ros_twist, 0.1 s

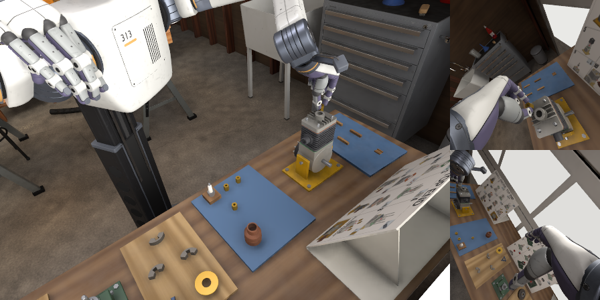R 292 -344 495, 0 0 -100, 100 0 0, 96, tips 15 -12 123, 21 106 124, 4 106 125, -13 107 122, -28 104 102. L 584 106 223, 0 0 -100, -45 -89 0, 3, tips 15 -33 125, 16 -59 127, 7 -43 74, -10 -40 66, -21 -39 59. Base. Camera 659 -577 668, -37 65 -67, 91 41 -10

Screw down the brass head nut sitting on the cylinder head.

right_twist: {linear: {x: 0.000, y: 0.000, z: 0.000}, angular: {x: 0.00, y: 0.00, z: 0.00}}
right_gripper: {position: 0.096}
right_thumb: {thumb_x: 0.000, thumb_y: 0.000, thumb_z: 0.000}
right_index: {index_x: 0.000, index_y: 0.000, index_z: 0.000}
right_middle: {middle_x: 0.000, middle_y: 0.000, middle_z: 0.000}
right_ring: {ring_x: 0.000, ring_y: 0.000, ring_z: 0.000}
right_little: {little_x: 0.000, little_y: 0.000, little_z: 0.000}
left_twist: {linear: {x: 0.000, y: 0.000, z: 0.000}, angular: {x: -0.01, y: -0.01, z: -0.13}}
left_gripper: {position: 0.000}
left_thumb: {thumb_x: 0.009, thumb_y: -0.058, thumb_z: -0.019}
left_index: {index_x: 0.009, index_y: 0.052, index_z: -0.020}
left_middle: {middle_x: 0.001, middle_y: 0.003, middle_z: -0.024}
left_ring: {ring_x: 0.000, ring_y: 0.000, ring_z: -0.020}
left_little: {little_x: 0.010, little_y: 0.001, little_z: -0.022}
cmd_vel: {linear: {x: 0.000, y: 0.000}, angular: {z: 0.00}}
